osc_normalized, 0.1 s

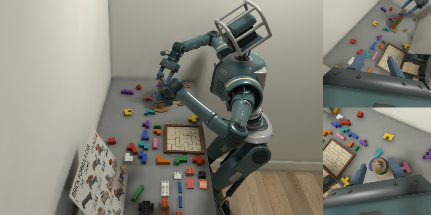R 413 -237 189, 43 44 -79, 71 -70 0, 64. L 419 235 306, 24 -66 -71, -94 -34 0, 62. Base. Camera 425 1712 1135, -1 -87 -50, -100 -1 3

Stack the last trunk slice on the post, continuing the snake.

[-0.032, -0.037, 0.045, -0.003, 0.014, 0.028, -0.16, 0.000, 0.000, 0.000, 0.000, 0.000, 0.000, -0.12, 0.000, 0.000, 0.000]
